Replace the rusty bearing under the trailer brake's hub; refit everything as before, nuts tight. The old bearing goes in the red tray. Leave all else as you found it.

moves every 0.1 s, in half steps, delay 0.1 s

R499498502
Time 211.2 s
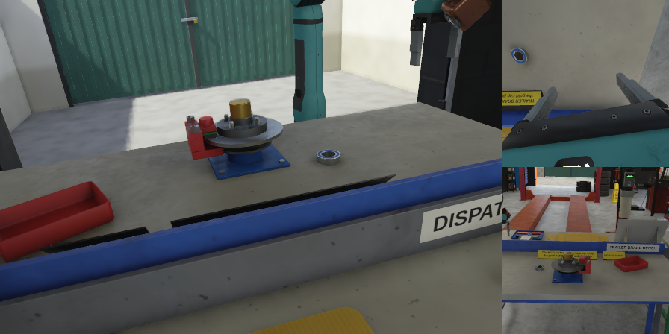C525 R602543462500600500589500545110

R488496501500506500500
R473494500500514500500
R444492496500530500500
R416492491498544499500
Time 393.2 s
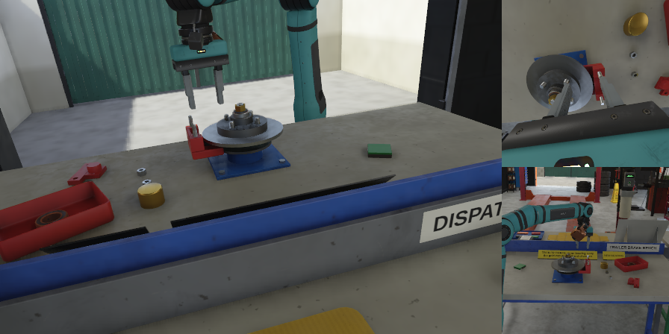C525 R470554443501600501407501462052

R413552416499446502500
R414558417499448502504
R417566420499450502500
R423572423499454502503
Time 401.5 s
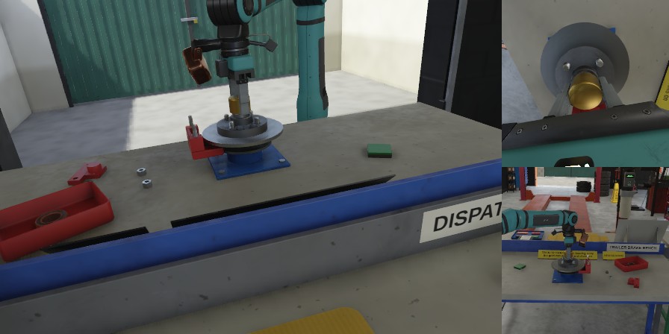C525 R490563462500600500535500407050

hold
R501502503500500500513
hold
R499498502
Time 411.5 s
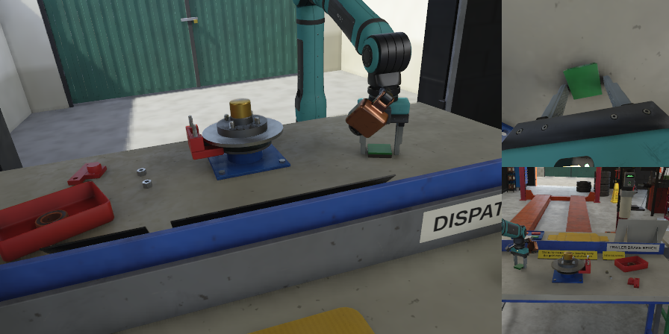C525 R572594454500600500597500474066

R501498502500500500490
R499494502500500500490
R497482503500498500490
R488464503500494500500
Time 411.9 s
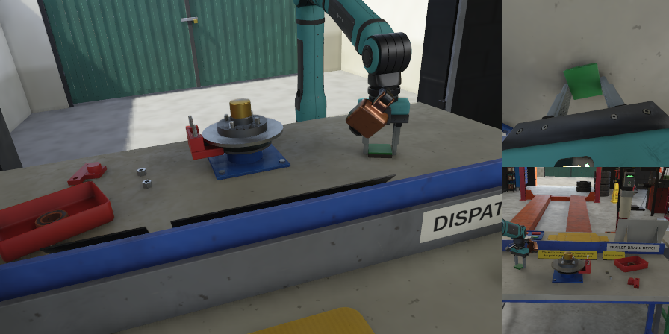C525 R572594454500600500597500474053

R468442502500480500500
R443424502500466500500
R419414504498452500500
R404414506498446500500
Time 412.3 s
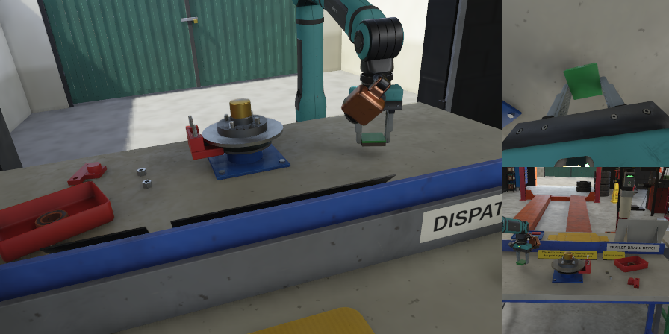C525 R566584454501600500599499487053

R396418505500440502500
R394422503500438502500
R391424503500438502500
R391426505500438502500
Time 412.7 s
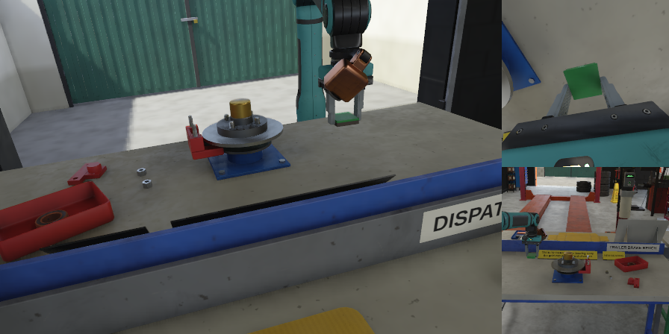C525 R548570455501600500597500523053

R388428506499436502500
R387432504499434502500
R386434505500432500500
R384438505502432501500
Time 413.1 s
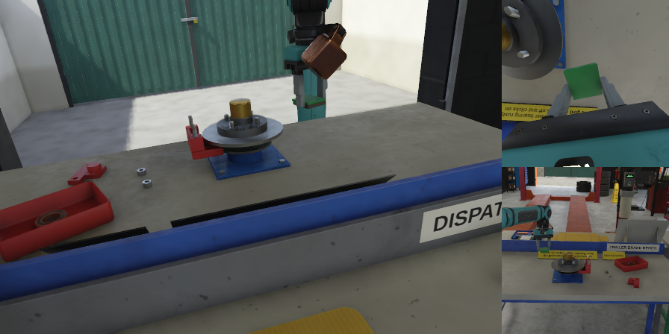C525 R528558455500600499582500558053

R382442505502432501500
R380448504500430503500
R379452505498428501500
R376458506498428501500
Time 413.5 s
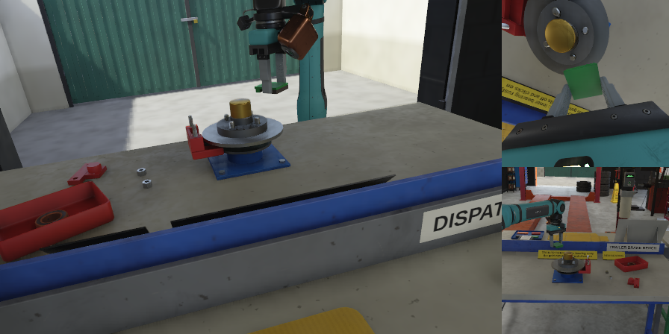C525 R508549456501600500551500586053

R374468505501428502500
R373484505501426502500
R374506504501426502500
R381530504500430502500
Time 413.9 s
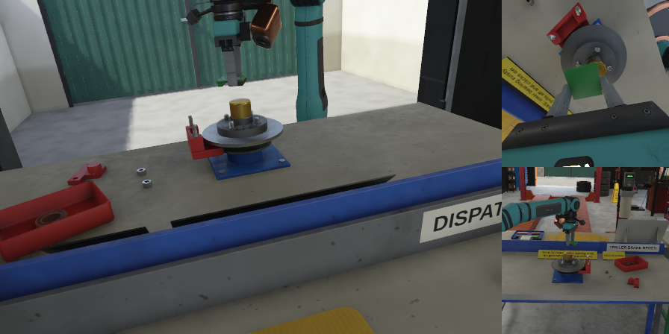C525 R486544456501600499509500600053

R406560504500444502500
R434580504500460502500
R465580503500478502500
R483564503500488502500
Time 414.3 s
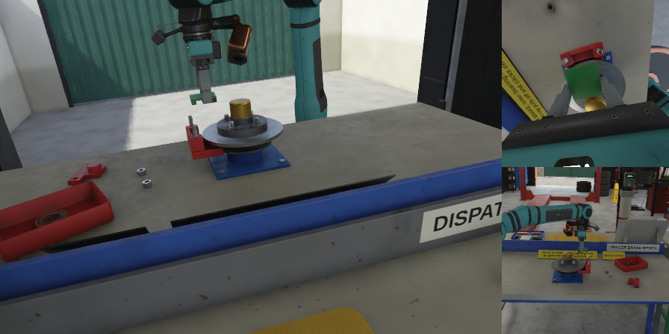C525 R469556457500600500476500597053

R495536503
R499514502
hold
hold
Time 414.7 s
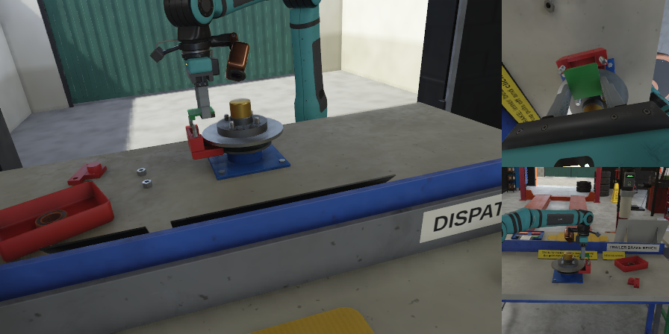C525 R469562457500600500474500597053

hold
R501512502
R501528502
R501540502
R499540502
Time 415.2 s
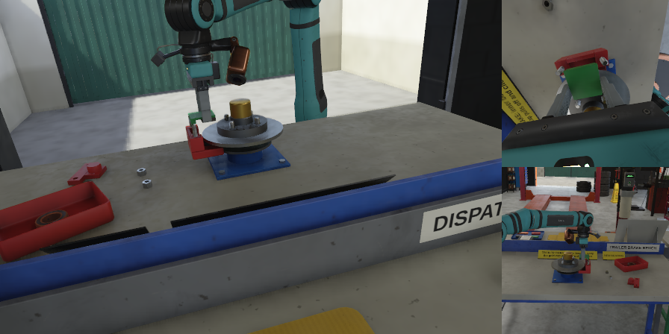C525 R469565457500600500474500597053

R501534502
R501528502
R501524502
R501522504
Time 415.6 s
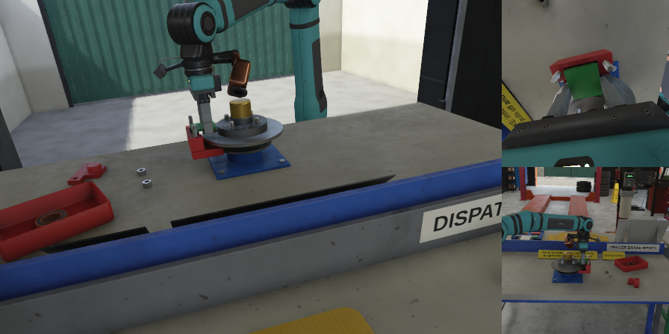C525 R469572457500600500474500597053

R499514502
hold
R501502502500500500500
hold
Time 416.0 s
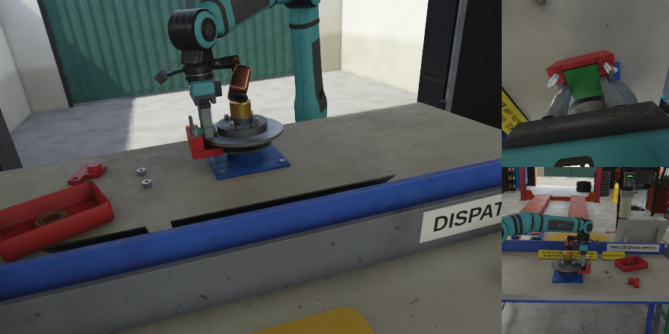C525 R469574457500600500474500597053

R501500502
hold
hold
R501502502500500500514
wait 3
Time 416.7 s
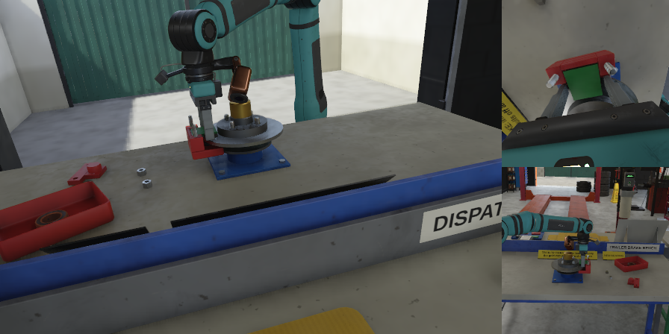C525 R469574457500600500474500597067

R501486502
R499470502
R499448502
R499428504
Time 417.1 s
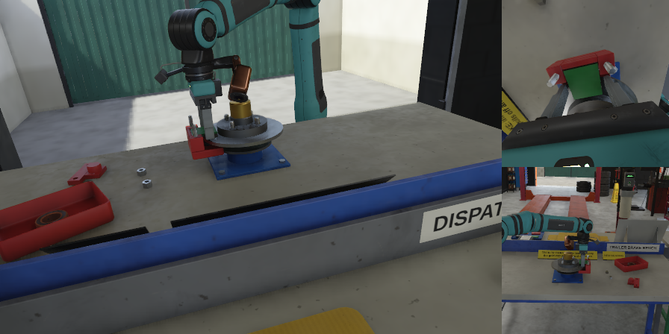C525 R469573457500600500474500597067

R484416504500502500500
R456412502498506499500
R419430501500508500500
R390460500500512500500
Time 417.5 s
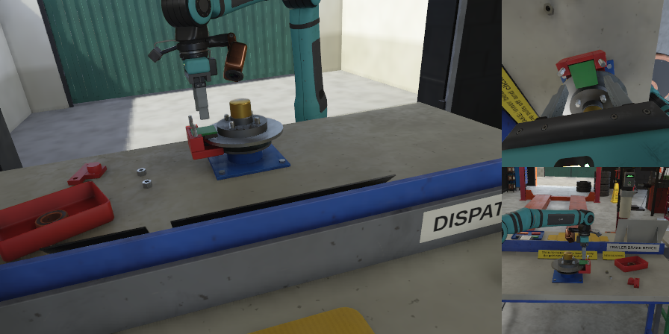C525 R466560457500600500475500597067

R374492502500512500500
R368518503500514500500
R369532504500514500500
R371540503500514502500
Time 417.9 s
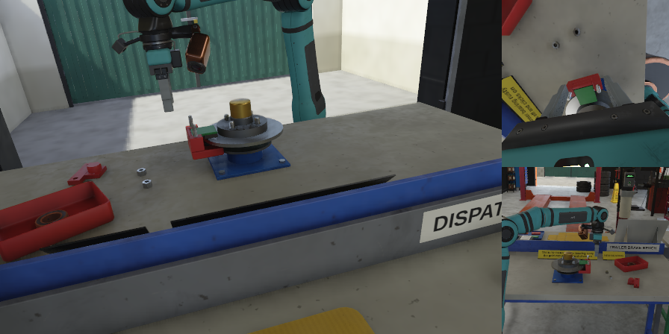C525 R446556456501600500482500598067

R374548503500512502500
R377552502500512502500
R379558502500512500497
R381560502500512502500
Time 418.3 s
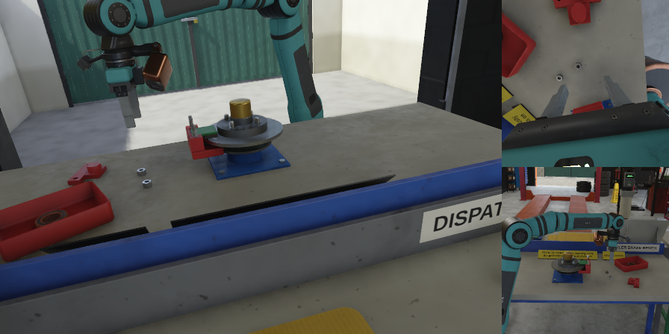C525 R424564456501600500490500599067

R385564503500512502500
R392566504500510502500
R410562504500510500500
R434552502
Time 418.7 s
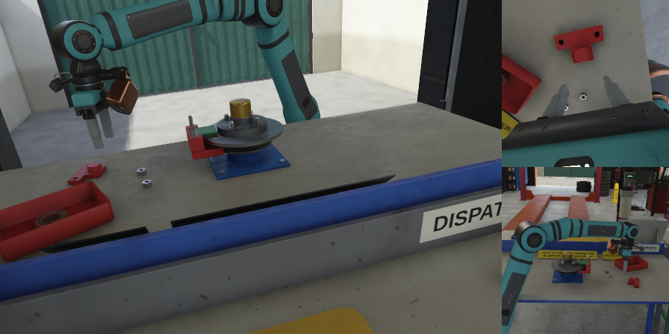C525 R403575457501600500497500600064

R462536501500504502500
R484516502
hold
hold
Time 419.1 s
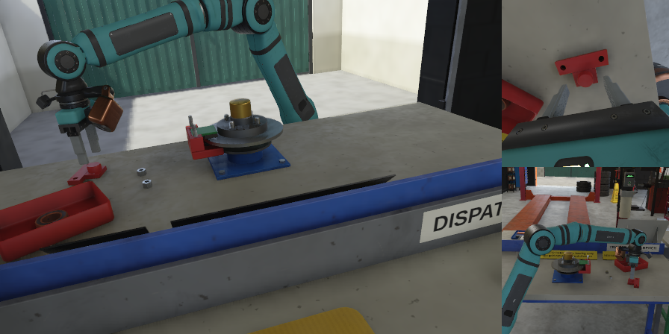C525 R394583456500600500500500600064

hold
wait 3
R500510502
R502524502
R502542502
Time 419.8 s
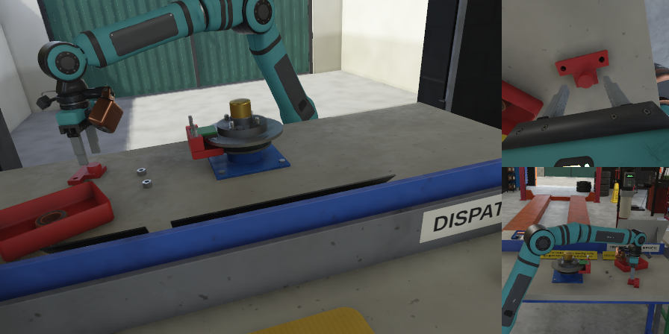C525 R394584456500600500500500600064

R502548504
R502544502
R502534504
R502518502
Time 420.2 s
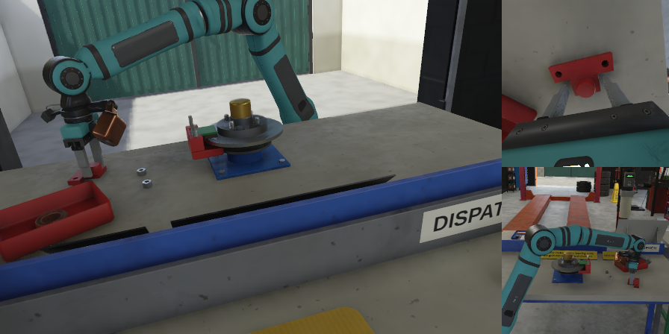C525 R394593456500600500500500600064

hold
hold
R500498502500500500460
R500498502500500500460
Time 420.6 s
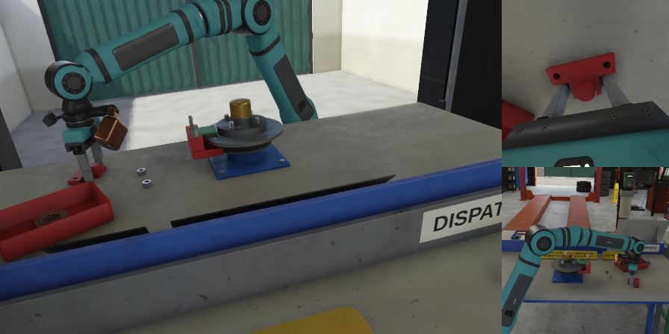C525 R394594456500600500500500600064

R500498502500500500460
R500496502500500500490
R502494502500500500490
R504482502500500500490
R512464502
R528434502498498500500
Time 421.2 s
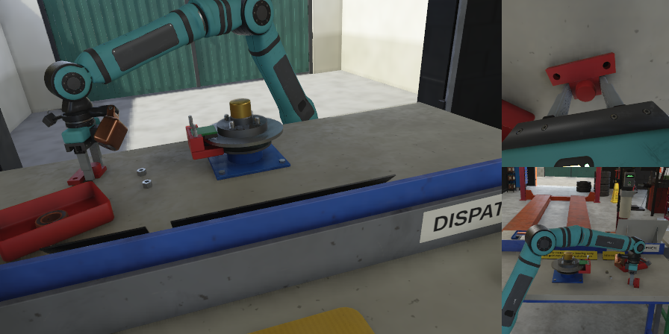C525 R395594456500600500500500600052

R546412504498496500500
R562394504498492500500
R572392503500492500500
R578394502500492500500
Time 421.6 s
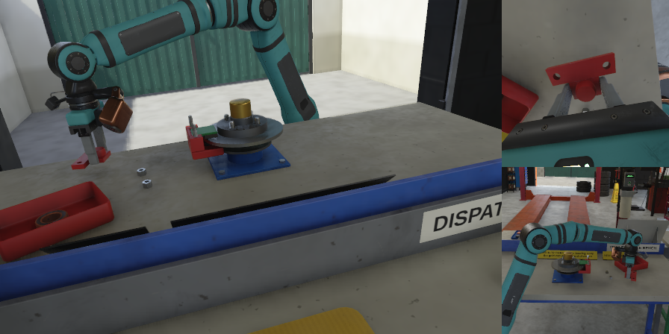C525 R401582456500600500498500600052

R584398501500492500500
R586402504500492500500
R588402503500492500500
R592406503500490500500
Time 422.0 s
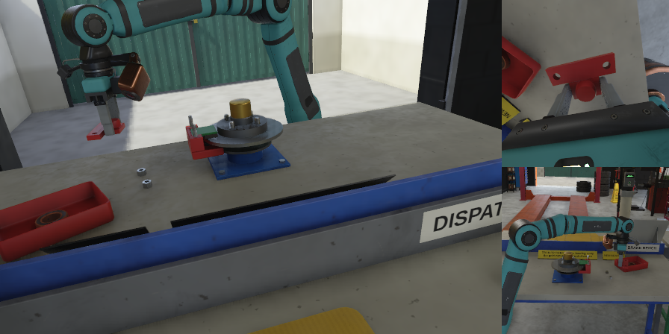C525 R415565456500600500493500600052

R594408502500490500500
R598412503500490500500
R600418504500490500500
R606426504500490500500
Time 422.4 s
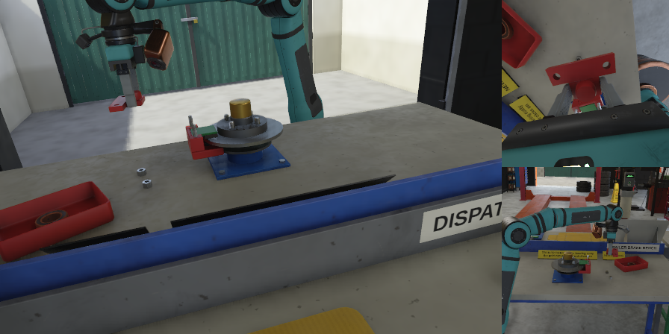C525 R431550456500600500487500599052

R611436502500488500500
R617458503500488500500
R617484503498488500500
R606528503498490500500
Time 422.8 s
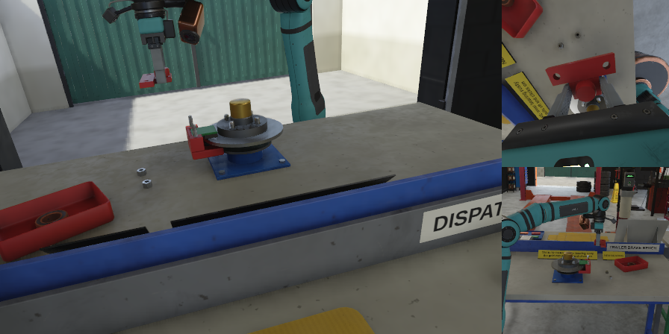C525 R450539456500600500480500598052

R587564503498492500500
R559594502500494500500
R535602500
R516584502500498500500
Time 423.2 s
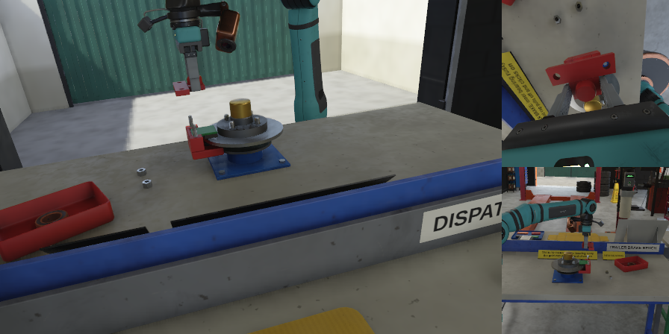C525 R466548457500600500475500597052

R507560504
R503530503
hold
hold
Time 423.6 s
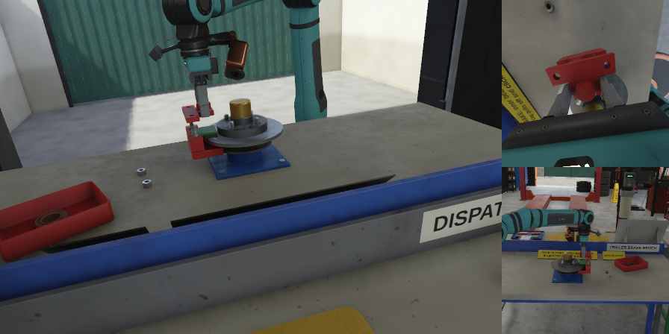C525 R468561457500600500474500597052

R501494502
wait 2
R501502504
R501510504
R501518502
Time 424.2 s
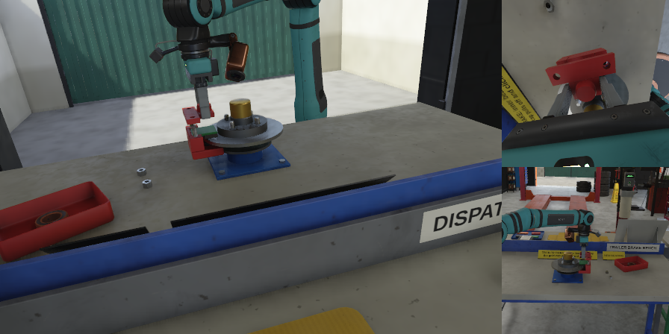C525 R468562456500600500474500597052

R501520502
R499520502
R499520502
R499520502
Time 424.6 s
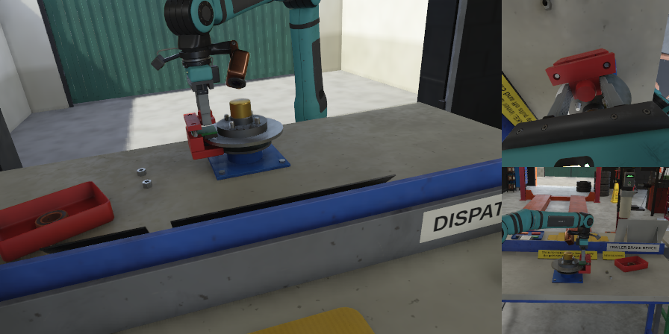C525 R468566457500600500474500597052

R501518502
R501510502
hold
hold
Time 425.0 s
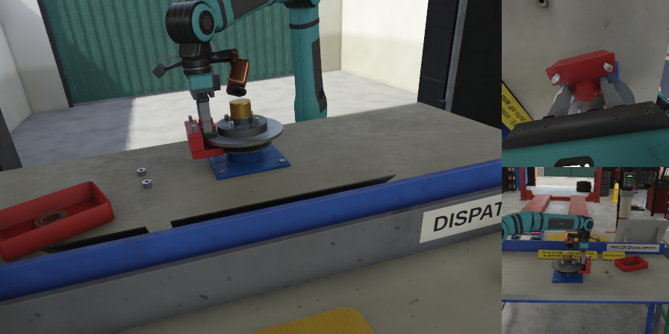C525 R468570456500600500474500597052

hold
R501500502500500500513
hold
hold
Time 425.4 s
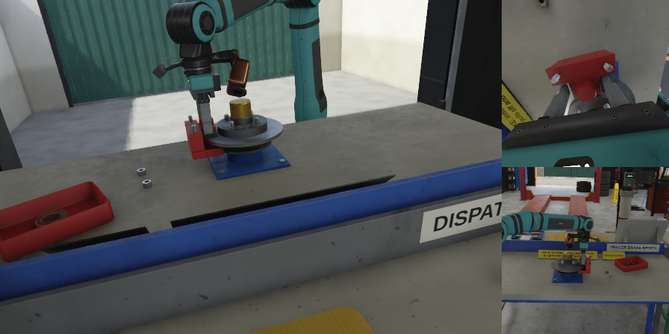C525 R468570456500600500474500597065

hold
R501494504
R501480504
R499464502
R496442501500502500500
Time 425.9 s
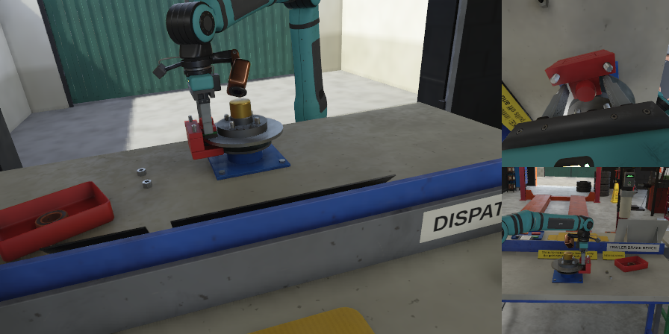C525 R468570457500600500474500597065

R488432499500508500492
R455438496500526500500
R421460493500546500490
R394494490500560500500
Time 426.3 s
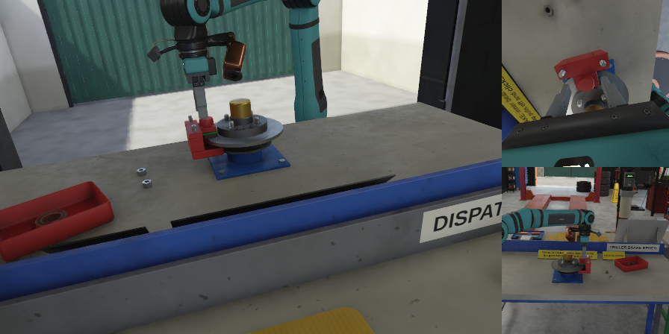C525 R466560456500600500479500598057

R385522487500566500493
R388544488500566502500
R393556489498562502494
R403570490498558502500
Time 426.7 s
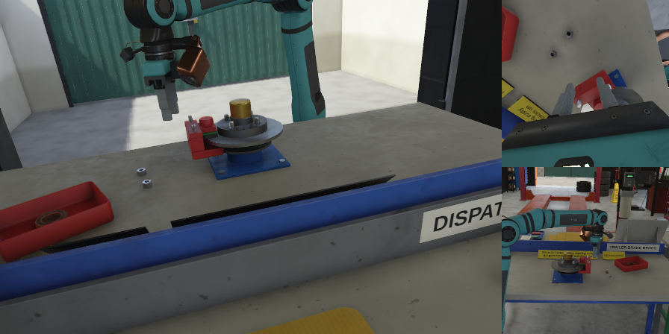C525 R447562454501600500517499599042

R411578491498552501497
R427588493500544500500
R442590494500534500500
R464576497501520502500
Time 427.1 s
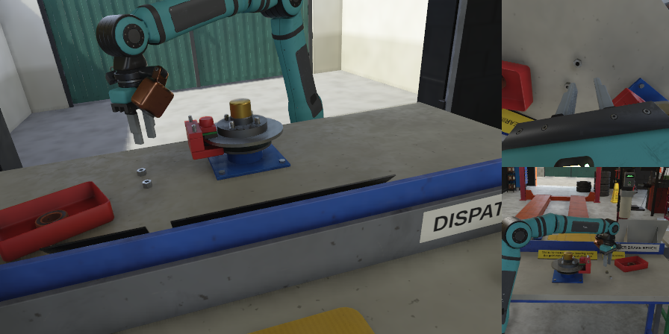C525 R431575452501600500548500588033

R481556500499510503500
R494530502
R499512503
hold
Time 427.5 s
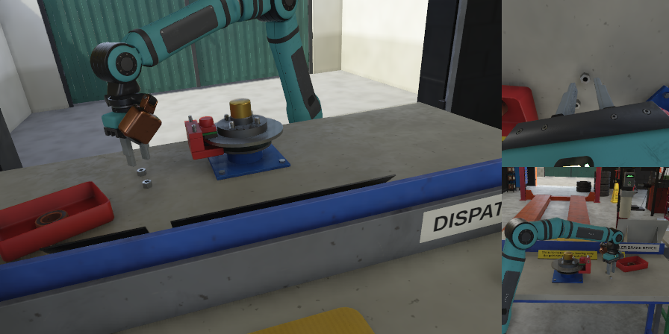C525 R426587451500600500556500583033

hold
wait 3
R501512502500502500500
R499528503500504500500
R499538503
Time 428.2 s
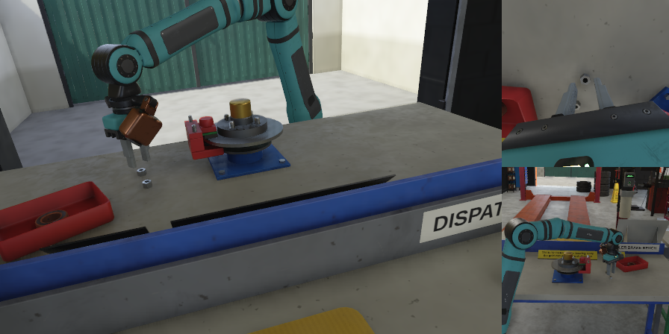C525 R426587451500600500556500583033

R499536503
R502522503
R501508502500500500467
hold
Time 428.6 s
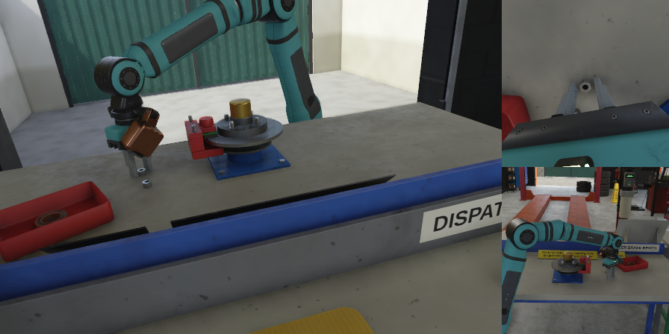C525 R426594451500600500557500582033

hold
hold
R502494503
R502482503
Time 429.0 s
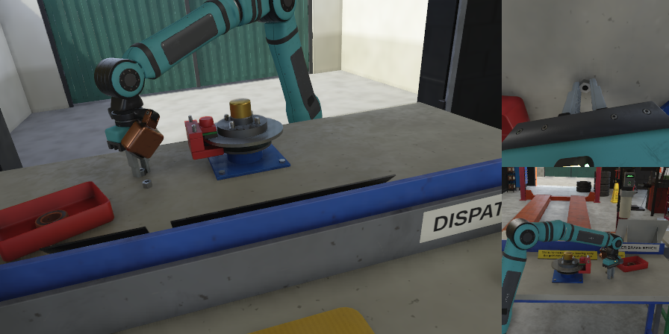C525 R426594451500600500557500582018

R502466503
R508438504500496500500
R518416509500490500500
R536402517500478500500
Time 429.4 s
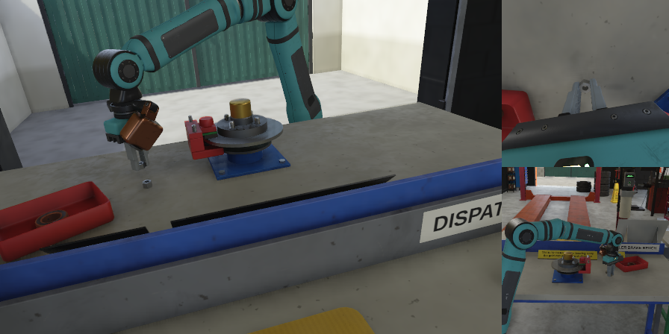C525 R427588451500600500556500583018

R549398523500466500500
R564404529499456498500
R574412533499450498500
R585422538500444500500
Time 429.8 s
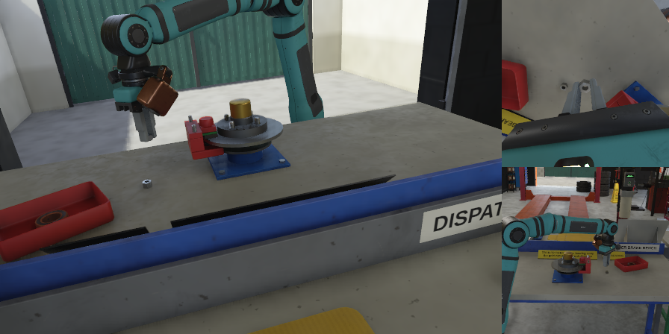C525 R435571455500600500538500593018

R591432539500440500500
R594448541500438500500
R589464538500440498500
R568490531500454498500
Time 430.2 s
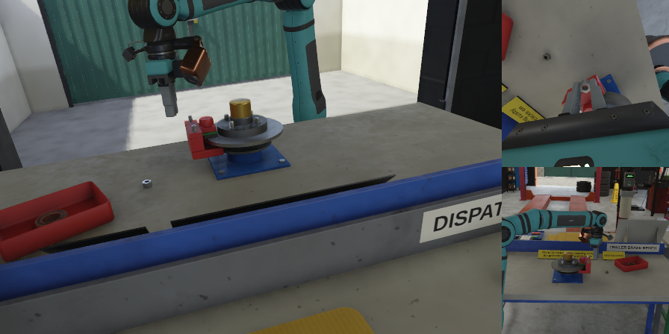C525 R451560461500600500503500600018

R544508521500470498500
R521514510500486500500
R507508505500494500500
hold
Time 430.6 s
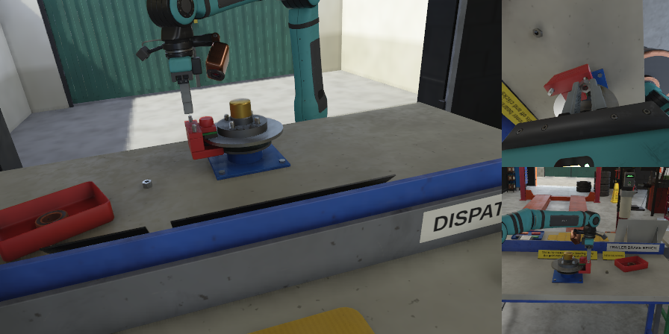C525 R458561464500600500485500599018

hold
hold
hold
R502506502
R502516502
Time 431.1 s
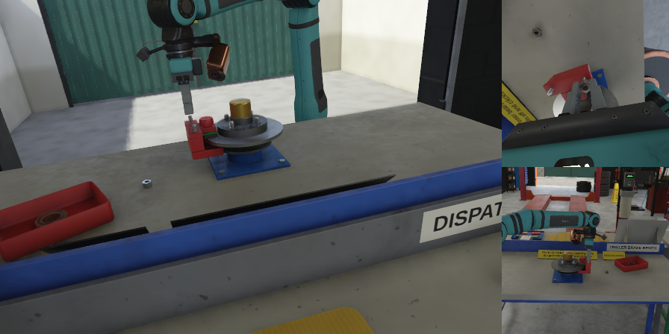C525 R458562464500600500484500599018

R502524502
R500524502
R499516504
R501508504500508500500
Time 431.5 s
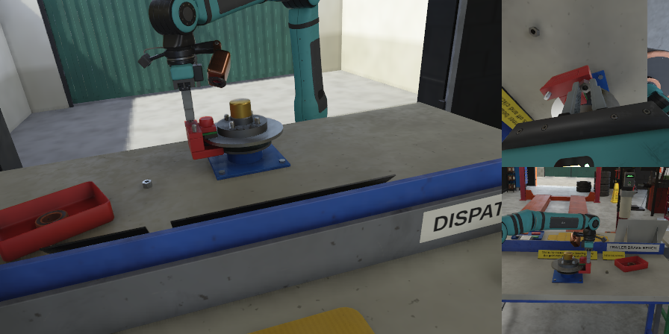C525 R459566464500600500484500599018

R500500502500546500500
R500500502500590500500
R500500502500624500500
R500500504500638500500
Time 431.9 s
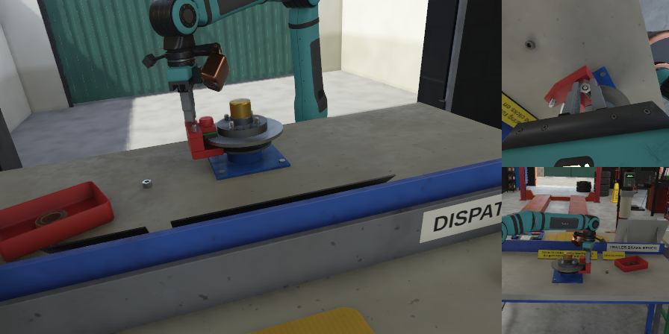C525 R459566464500600500516500599018

R501500504500640500500
R500500504500640500500
R501500504500640500500
R500500503500640500500
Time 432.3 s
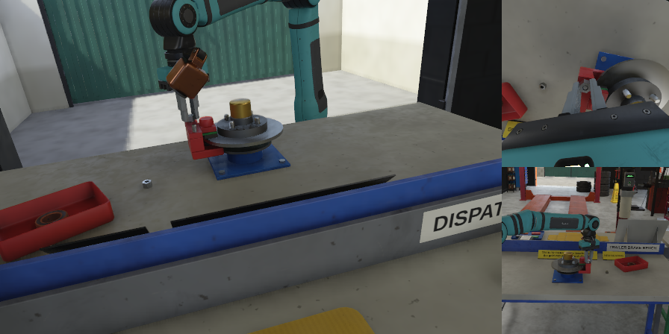C525 R459566464500600500584500555018

R501500503500640500500
R501500504500640500500
R502500504500640500500
R501500504500640500500
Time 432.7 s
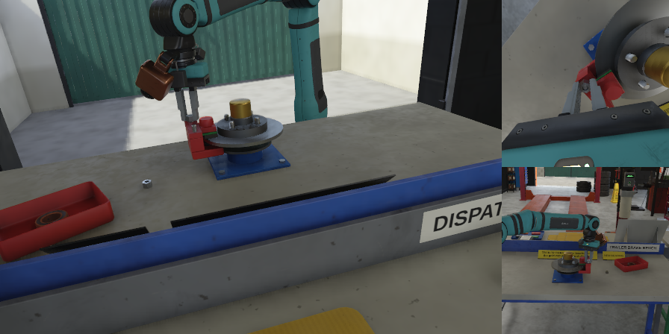C525 R458566464500600500594500465018

R501500504500640500500
R502500503500640500500
R503500503500640500500
R502500504500640500500
